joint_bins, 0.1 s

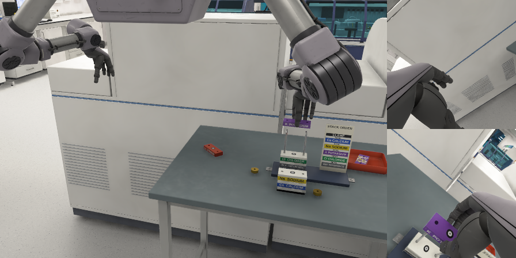R joints -36 36 122 16 -46 22, 317 -382 203, 0 0 -100, 100 5 0, 30, tips 15 24 124, 22 69 126, 5 68 126, -13 67 122, -31 62 109. L joints -21 44 126 25 -62 28, 397 395 289, 0 0 -100, -100 0 0, 96, tips 15 12 123, 26 -105 124, 5 -106 125, -16 -106 122, -40 -102 103. Torso joints 718. Base. Camera -837 -344 628, 89 26 -38, 27 -96 -1

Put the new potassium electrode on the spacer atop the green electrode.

128 126 126 128 129 126 39 128 128 128 128 128 128 128 128 128 128 128 128 128 128 128 128 128 128 128 128 128 255 128 128 128 128 128 128 128 128 128 128 128 128 128 128 128 128 128 128 128
